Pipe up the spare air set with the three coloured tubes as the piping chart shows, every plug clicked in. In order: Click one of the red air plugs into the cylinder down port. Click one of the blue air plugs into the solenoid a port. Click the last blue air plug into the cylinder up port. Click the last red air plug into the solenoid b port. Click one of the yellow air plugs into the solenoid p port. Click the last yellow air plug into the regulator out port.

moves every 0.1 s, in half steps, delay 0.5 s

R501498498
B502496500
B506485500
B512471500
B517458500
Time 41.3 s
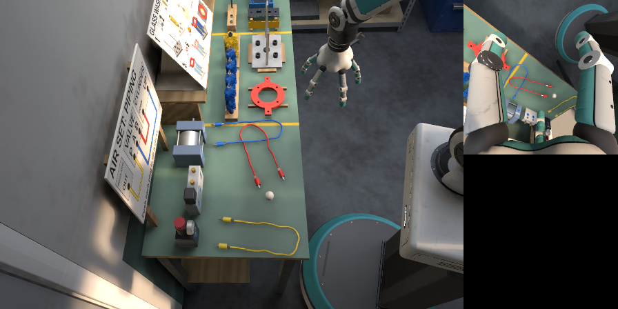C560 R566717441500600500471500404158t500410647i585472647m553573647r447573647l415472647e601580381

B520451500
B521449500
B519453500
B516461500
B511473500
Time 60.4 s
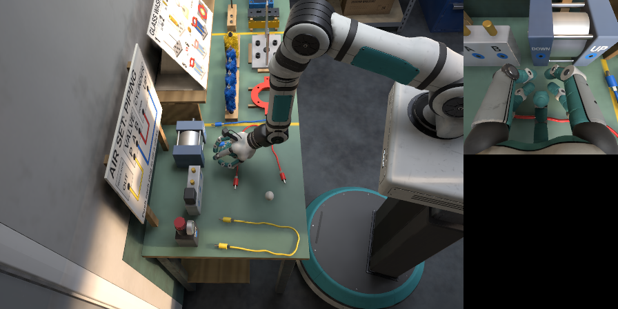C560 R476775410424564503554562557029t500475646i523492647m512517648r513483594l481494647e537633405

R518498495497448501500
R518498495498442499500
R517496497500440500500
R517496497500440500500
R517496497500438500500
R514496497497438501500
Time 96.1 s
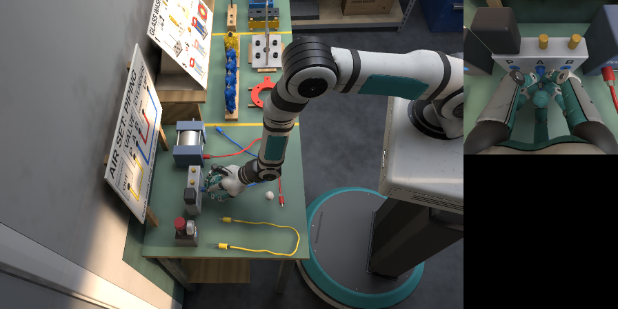C560 R468775378423564502554562557017t500485646i515495646m508510648r513483593l488496647e534634377

hold
hold
hold
R493494503
R489492505
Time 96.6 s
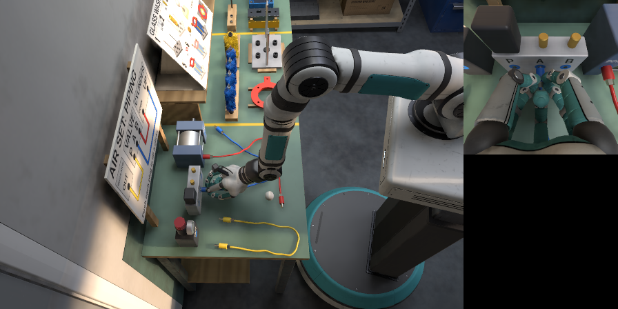C560 R469775378424564502554562557016t500485645i515495646m507509650r513483593l489495650e534634377

R483490503
R479490503m497496496
R474490502m498494496
R471490504m498491495
R469490506m497486493
R467490507
R465490505
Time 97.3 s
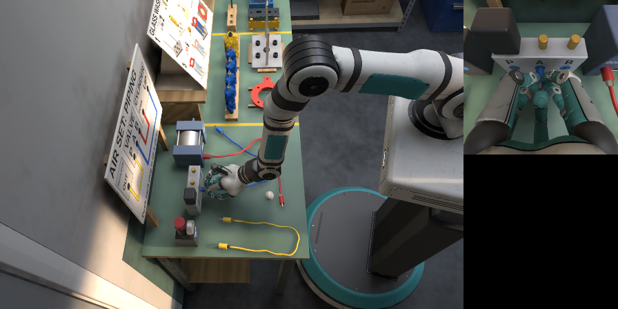C560 R468775378424565502554562557017t500484647i515495646m506510649r513483593l488497649e534634377

R462490506
hold
R472494505
R483498503
R497502505
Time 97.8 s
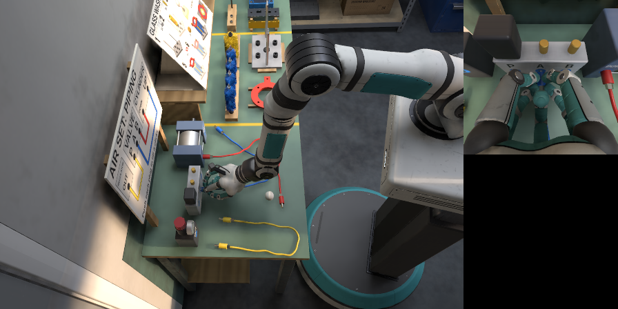C560 R467774378425566502555561557019t500484647i515495646m505515649r513483593l486503649e534633378

R504504505
R508502503
R507500504l516505491
R505498503m494491494
Ri500501501l514508491
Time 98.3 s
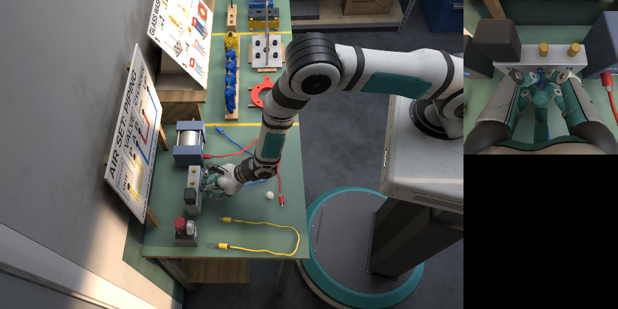C560 R466774378425566502555561557019t500484647i516495646m505514649r513483593l486503649e534633378

R502496504m494491494
Ri499501501m495491494
Ri498501500
hold
hold
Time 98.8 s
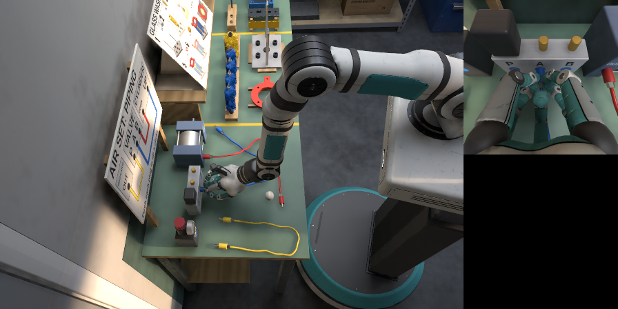C560 R468775378424564502554562557017t500484647i516494646m510508648r513483593l490497649e533634377

Rt500492500i508497500m505507501l492497501
hold
Ri508498500m505507501l492497501
Ri503499501m503505501l492498501
Ri501500500m499502499l497499499
Ri500500499m498501499l499500498
Rm498501499
Rm499501499
